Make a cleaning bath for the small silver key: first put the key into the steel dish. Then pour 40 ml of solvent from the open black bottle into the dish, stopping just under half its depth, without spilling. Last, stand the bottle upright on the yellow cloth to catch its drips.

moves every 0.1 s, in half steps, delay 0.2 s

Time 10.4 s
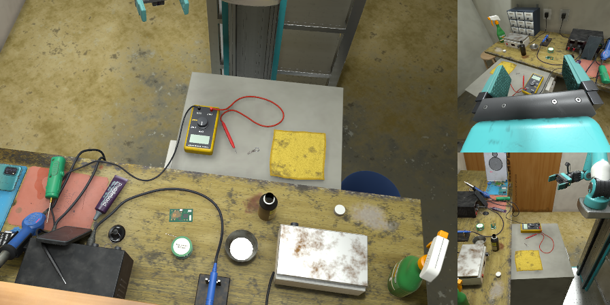C563 R456696446531507405406488468094e441629512

hold
R504504495502498501500
R513512488503494503496
R523522479506486507500
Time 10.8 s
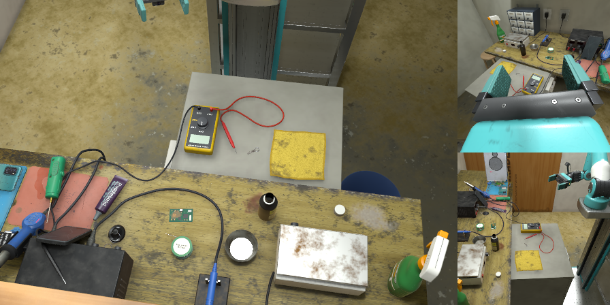C563 R456696446532507405406488468094e441629512

R531530469507480509494
R539538459510476512500
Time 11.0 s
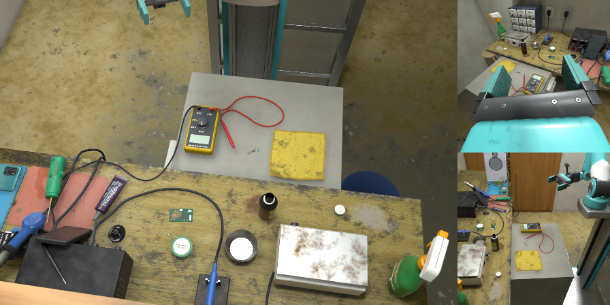C563 R458698444535509407407487465090e441629510

R544542456512474515497
R547546453513472516500
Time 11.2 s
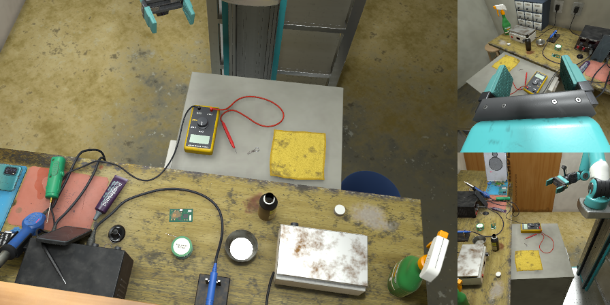C563 R462701440542513410411485456087e439630505

R544544455513472516497
R544544456513470516500
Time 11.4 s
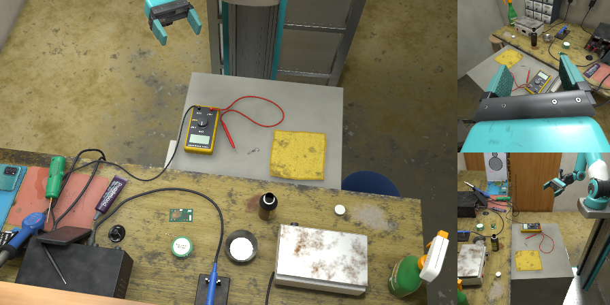C563 R467706435550520416417482446084e438630497

R544544456513470516497
R541542458514472514500
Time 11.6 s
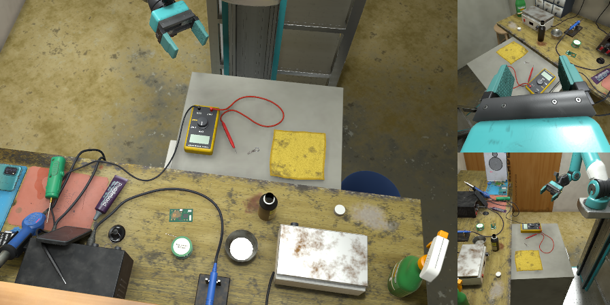C563 R472711430558528423425480437081e438631487

R542544456513472516497
R543544458513472516500
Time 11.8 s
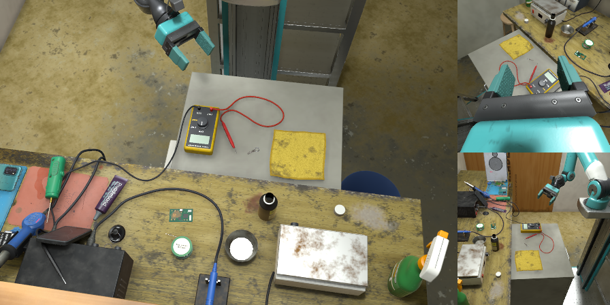C563 R477716425564535432434480428078e439631478

R540542459513472516497
R541542458513470516500
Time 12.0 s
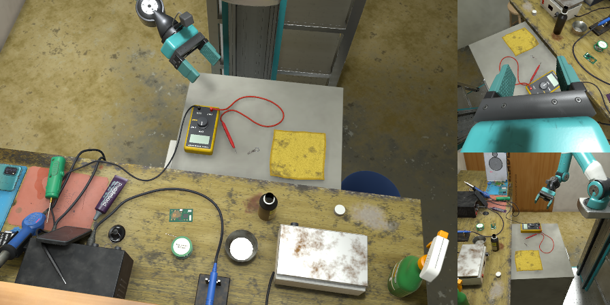C563 R481721420569542441443480420075e442632468

R541544458513470516497
R541544458513472516500
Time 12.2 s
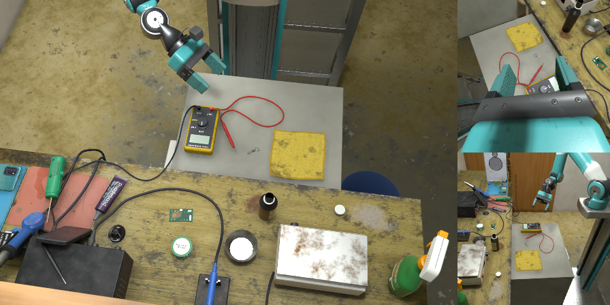C563 R486726415572549451454482413072e446632459

R541546458513472516497
R541548458513470516500
